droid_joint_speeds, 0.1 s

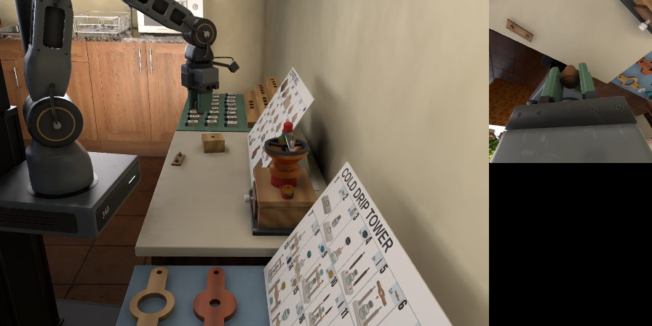R joints -37 3 118 0 59 -12, 350 216 230, 0 1 -100, 75 -66 0, 29. Torso joints 442. Base. Camera 574 -840 547, -9 91 -41, 99 11 3

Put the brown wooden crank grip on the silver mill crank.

[0.69, 0.05, -0.32, 0.00, 0.28, -0.69, 1.00, 0.000, 0.000, 0.000, 0.00]
